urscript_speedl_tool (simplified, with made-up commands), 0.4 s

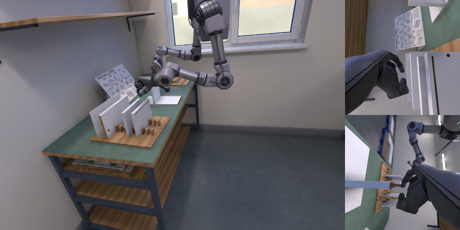R -201 408 1445, -58 57 -58, 58 -21 -79, 6, tips 16 31 108, 22 62 109, 5 43 74, -11 40 66, -27 38 60. L -254 392 1040, -79 57 -22, 40 21 -89, 6, tips 16 -31 108, 22 -62 110, 5 -43 74, -11 -40 66, -27 -38 59. Base. Camera 1417, -5 47 88, 99 11 0

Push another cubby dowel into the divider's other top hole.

right: speedl(in_tool([0.028, -0.006, 0.016, 0.00, 0.00, 0.00]), a=5)
right: rq_move(236)
right: set_thumb([0.000, 0.000, 0.000])
right: set_index([0.000, 0.000, 0.000])
right: set_middle([0.000, 0.000, 0.000])
right: set_ring([0.000, 0.000, 0.000])
right: set_little([0.000, 0.000, 0.000])
left: speedl(in_tool([0.000, 0.000, 0.000, 0.00, 0.00, 0.00]), a=5)
left: rq_move(237)
left: set_thumb([0.000, 0.000, 0.000])
left: set_index([0.000, 0.000, 0.000])
left: set_middle([0.000, 0.000, 0.000])
left: set_ring([0.000, 0.000, 0.000])
left: set_little([0.000, 0.000, 0.000])
set_base([0.000, 0.000, 0.000])
